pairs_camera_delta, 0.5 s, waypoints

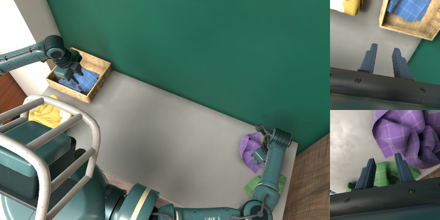R 380 201 1100, -5 49 87, 84 -46 31, 37. L -353 -132 1095, 7 38 92, 35 -87 33, 30. Base. Camera 1911, 5 -48 -88

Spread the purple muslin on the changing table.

R: position x=+8 y=+9 z=+11 rotation rx=+0.1 ry=-0.2 rz=-1.1 | L: position x=+0 y=+0 z=+0 | base forward=+0 left=+0 turn_left=+0.0
